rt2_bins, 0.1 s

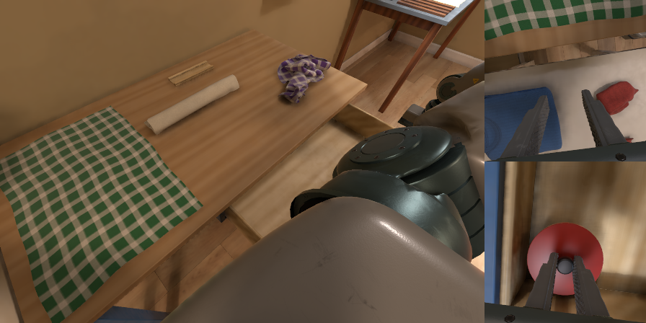R 80 -738 774, 0 0 -100, 100 1 0, 22. L 598 337 982, 0 0 -100, -100 0 0, 50. Base. Head -43 54. Camera 106 -51 1367, 42 -40 -81, -68 -73 0

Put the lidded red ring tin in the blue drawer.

0 128 128 126 128 128 128 230 128 128 128 128 128 128 156 128 128 128 128 128
